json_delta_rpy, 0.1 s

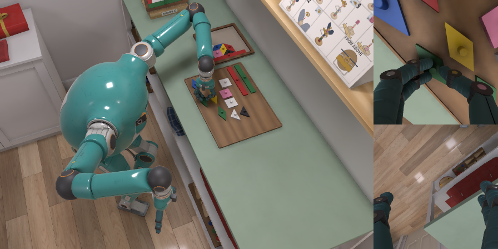R 407 -452 247, 0 0 -100, 0 100 0, 126, tips 0 -75 146, 12 74 147, -12 74 147. L 388 224 35, 0 0 -100, 100 -2 0, 9, tips 0 13 145, 12 -12 147, -12 -13 146. Base. Camera 620 -884 1443, -16 54 -82, 96 26 -1

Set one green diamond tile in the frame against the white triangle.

{"left": {"grip": 0.00, "thumb": {"thumb_x": 0.0, "thumb_y": -2.8, "thumb_z": 0.0}, "index": {"index_x": 0.0, "index_y": 3.9, "index_z": 0.1}, "middle": {"middle_x": 0.0, "middle_y": 3.3, "middle_z": 0.1}}}
